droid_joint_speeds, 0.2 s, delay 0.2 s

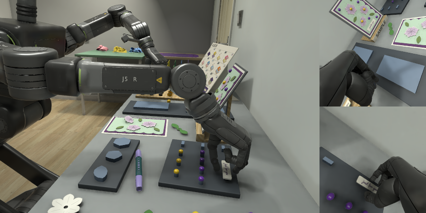R joints 96 35 -87 46 76 -53 19, 745 -348 31, 0 0 -100, 100 -6 0, 14, tips 15 26 124, 15 67 125, 7 43 74, -10 40 66, -22 39 60. L joints 136 47 -124 116 88 -42 36, 503 137 113, 0 0 -100, -82 57 0, 0, tips 21 -44 80, 18 -46 124, 7 -44 75, -10 -40 66, -22 -39 60. Torso joints 181. Base. Camera 644 -815 325, -11 94 -32, 99 13 3

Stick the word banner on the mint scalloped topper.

[0.00, 0.00, 0.00, 0.00, 0.00, 0.00, 0.00, 0.94, 0.000, 0.011, 0.000, 0.000, -0.007, 0.000, 0.000, 0.000, 0.000, 0.000, 0.000, 0.000, 0.000, 0.000, 0.000, 0.00, 0.00, 0.00, 0.00, 0.00, 0.00, 0.00, 1.00, 0.000, 0.000, 0.000, 0.000, 0.000, 0.000, 0.000, 0.000, 0.000, 0.000, 0.000, 0.000, 0.000, 0.000, 0.000, 0.000, 0.000, 0.000, 0.00]
